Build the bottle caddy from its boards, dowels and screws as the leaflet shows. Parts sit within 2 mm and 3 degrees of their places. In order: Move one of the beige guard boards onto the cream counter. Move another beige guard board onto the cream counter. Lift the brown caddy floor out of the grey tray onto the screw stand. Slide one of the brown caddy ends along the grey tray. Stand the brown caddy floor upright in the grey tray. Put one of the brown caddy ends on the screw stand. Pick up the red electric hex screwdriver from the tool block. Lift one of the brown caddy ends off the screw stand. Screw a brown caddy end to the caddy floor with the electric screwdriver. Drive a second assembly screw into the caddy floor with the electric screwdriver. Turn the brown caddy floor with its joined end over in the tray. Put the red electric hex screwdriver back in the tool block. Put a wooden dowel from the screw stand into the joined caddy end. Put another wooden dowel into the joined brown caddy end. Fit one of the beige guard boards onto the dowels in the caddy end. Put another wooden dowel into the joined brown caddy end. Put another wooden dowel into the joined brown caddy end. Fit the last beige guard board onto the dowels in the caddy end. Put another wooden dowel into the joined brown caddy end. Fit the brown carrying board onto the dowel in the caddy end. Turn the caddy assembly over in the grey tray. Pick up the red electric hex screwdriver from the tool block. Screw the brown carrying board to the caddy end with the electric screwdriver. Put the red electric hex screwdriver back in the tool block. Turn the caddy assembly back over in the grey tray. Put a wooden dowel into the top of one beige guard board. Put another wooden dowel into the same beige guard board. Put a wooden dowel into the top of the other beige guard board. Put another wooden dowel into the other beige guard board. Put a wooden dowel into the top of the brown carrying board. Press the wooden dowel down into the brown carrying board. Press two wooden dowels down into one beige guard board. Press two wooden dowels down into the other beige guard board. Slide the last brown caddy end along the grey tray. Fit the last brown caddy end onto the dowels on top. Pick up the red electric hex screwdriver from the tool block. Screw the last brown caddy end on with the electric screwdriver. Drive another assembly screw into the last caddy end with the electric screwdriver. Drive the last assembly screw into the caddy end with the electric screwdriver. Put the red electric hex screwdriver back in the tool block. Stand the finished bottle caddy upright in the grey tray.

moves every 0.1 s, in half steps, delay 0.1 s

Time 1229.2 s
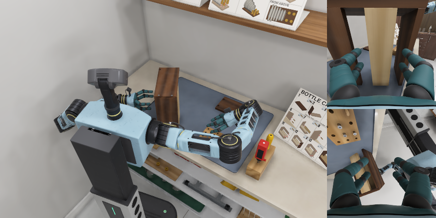C545 R547773486421561510458460419054t519465631i519535631m481535631r481465631e549725416 L462780551600501491491500400086t519552631i519449631m481448631r481551631e340786519

R565494360470522462500
R565494360470522462500
R565496360470524460500
R563504362472526460500
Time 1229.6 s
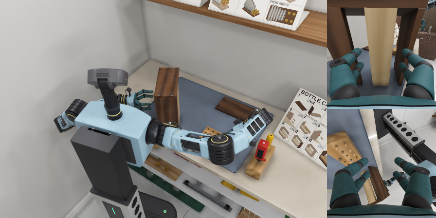C545 R557772465435576509441458431055t519464631i519536631m481536631r481464631e538712407 L462780551600501491491500400086t519552631i519449631m481448631r481551631e340786520

R561520366474528460500
R555552380478532460500e452482470
R547584396482534458500
R541606408484534458500
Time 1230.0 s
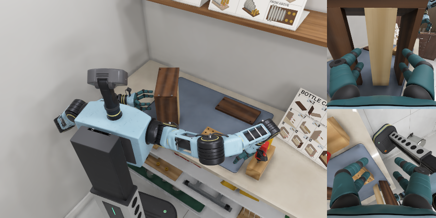C545 R570776439458590505420466451055t519464631i519536631m481536631r481464631e529705401 L462780551600501491491500400086t519552631i519449631m481448631r481551631e340786520

R537612414486532458500
R533606422488530460500
R529594430488528464500
R524578440490524470500
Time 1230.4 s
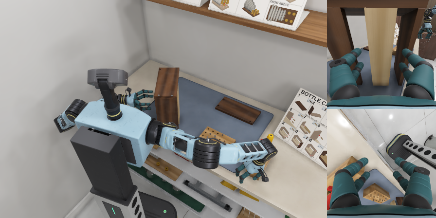C545 R578795425480598504406482470055t519464631i519536631m481536631r481464631e525706398 L462780551600501491491500400086t519552631i519449631m481448631r481551631e340786520

R520566450492520474500
R516550462494514480500
R512536474496510484500
R506520484496506490500
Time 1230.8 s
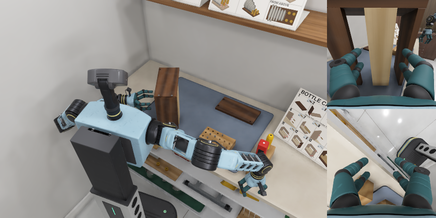C545 R582807416495600501402496483055t519464631i519536631m481536631r481464631e525707397 L462780551600501491491500400086t519552631i519449631m481448631r481551631e340786520

hold
hold
hold
hold
